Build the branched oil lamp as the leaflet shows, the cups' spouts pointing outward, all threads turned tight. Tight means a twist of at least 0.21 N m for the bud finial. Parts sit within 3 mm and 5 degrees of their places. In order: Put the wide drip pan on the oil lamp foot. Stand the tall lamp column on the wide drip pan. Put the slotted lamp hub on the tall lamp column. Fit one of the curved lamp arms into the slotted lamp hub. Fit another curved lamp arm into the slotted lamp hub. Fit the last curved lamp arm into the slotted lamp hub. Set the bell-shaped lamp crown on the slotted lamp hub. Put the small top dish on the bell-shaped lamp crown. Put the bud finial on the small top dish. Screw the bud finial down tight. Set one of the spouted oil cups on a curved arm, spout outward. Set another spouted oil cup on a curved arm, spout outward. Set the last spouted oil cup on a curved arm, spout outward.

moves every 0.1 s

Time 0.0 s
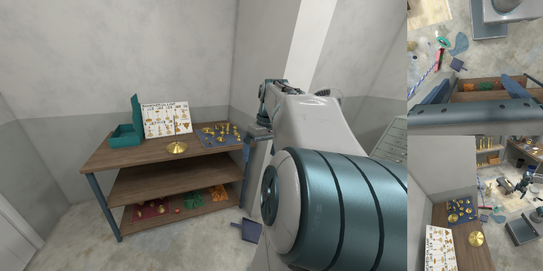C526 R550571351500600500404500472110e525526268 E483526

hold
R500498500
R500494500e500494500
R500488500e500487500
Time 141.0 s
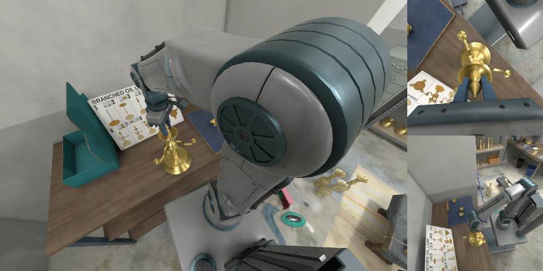C552 R462603337500600500480500402025e514516271 E475552

R500500500500550501500
R500500500500554501500
R500500500500555500500
R500500500500555500500
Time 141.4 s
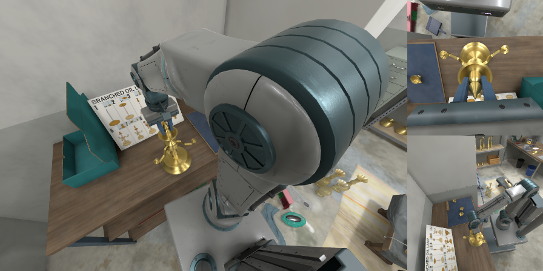C552 R462603337500600500412500452026e512516270 E475552

R500500500500555500500
R501500500500555500500
R501500500500556501500
R501500500500556501500
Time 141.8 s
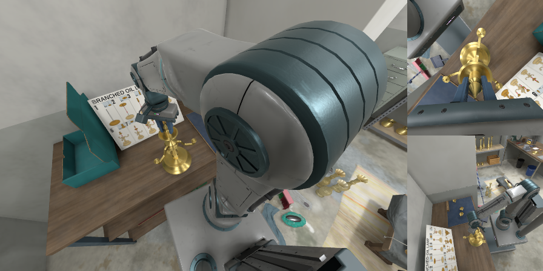C552 R462603337500600500405500531026e511516270 E475552

R501500500500554501500
R501500500500542500500
R502500500500528500500
R501500500500499500500
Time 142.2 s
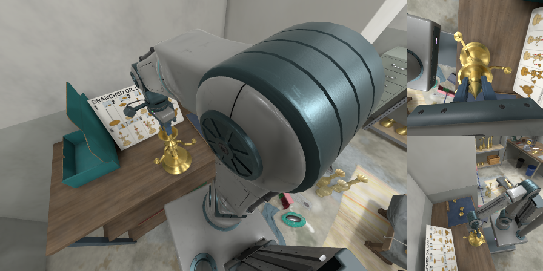C552 R462603337500600500432500573026e510516269 E475552

hold
hold
hold
hold
R501500500500503500500
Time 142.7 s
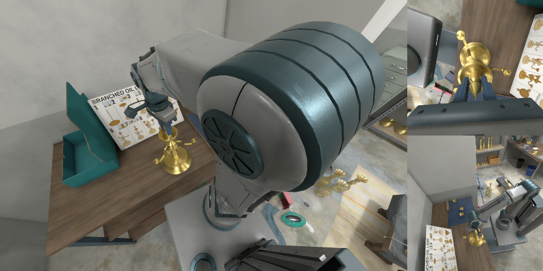C552 R461603337500600500427500568026e511516269 E475552

R502500500500509500500
R502500500500515500500
R502500500500517500500
R502500500500514500500
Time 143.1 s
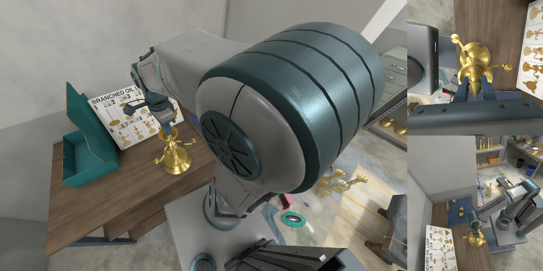C552 R462603337500600500441500581026e510516269 E475552

R502500500500510500500
R502500500500508500500
R502500500500508500500
R502500500500508500500
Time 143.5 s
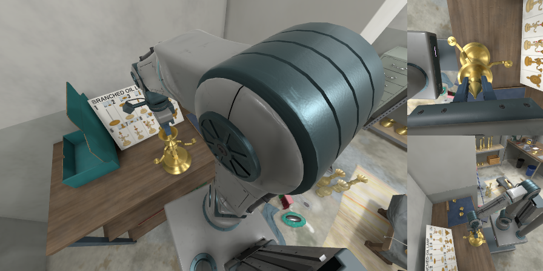C552 R462603337500600500449500586026e510516269 E475552

R502500500500508500500
R502500500500508500500
R501500500500499500500
hold
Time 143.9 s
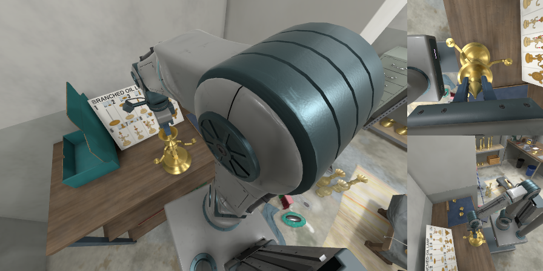C552 R462603337500600500454500589026e510516269 E475552

hold
hold
hold
R501500500500503500500
R501500500500508500500
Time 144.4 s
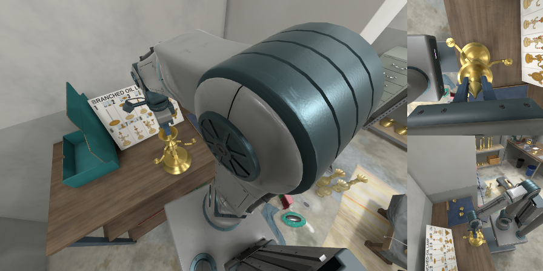C552 R461603337500600500454500589026e510516269 E475552

R501500500500511500500
R500500500500512500500
R500500500500508500500
hold
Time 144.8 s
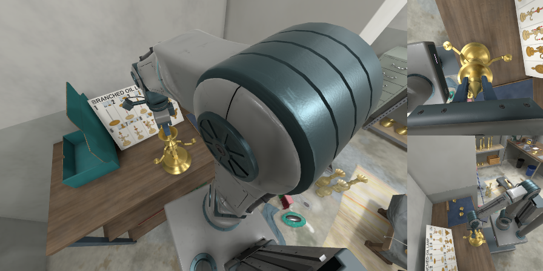C552 R461603337500600500465500594026e510516269 E475552

hold
R500500500500501500520
hold
hold
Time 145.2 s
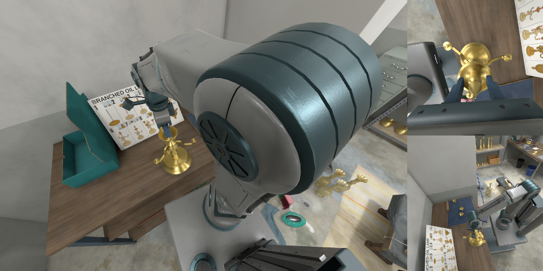C552 R461603337500600500465500594046e510516269 E475552

hold
R500495500
R500486500
R504473504500501500500
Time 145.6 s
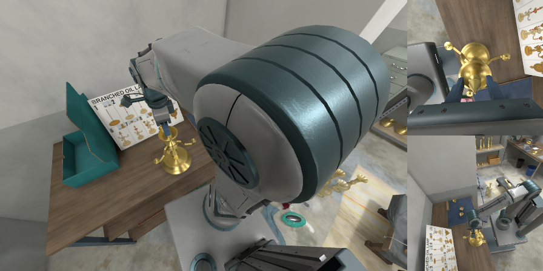C552 R461600337500600500466500594046e510516268 E475552

R509460511500501499500
R519465523501502498500
R529488535501503497500
R536510544501504497503
